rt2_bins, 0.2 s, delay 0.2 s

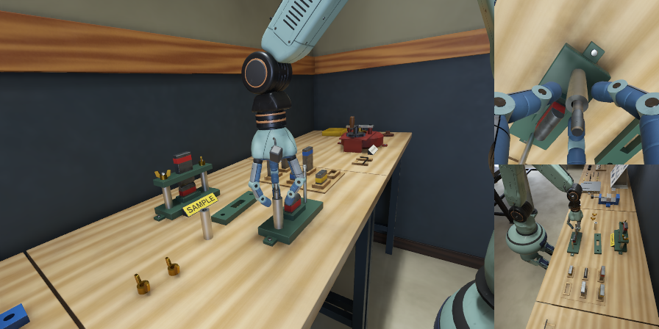R 338 0 942, -3 0 -100, 100 9 -3, 34, tips 0 -25 147, 22 12 146, -22 12 147. Base. Camera 81 411 1160, 60 -75 -28, -79 -61 -9

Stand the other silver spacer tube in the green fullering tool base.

0 135 133 148 129 107 128 189 128 128 128 128 128 128 128 128 128 128 128 128
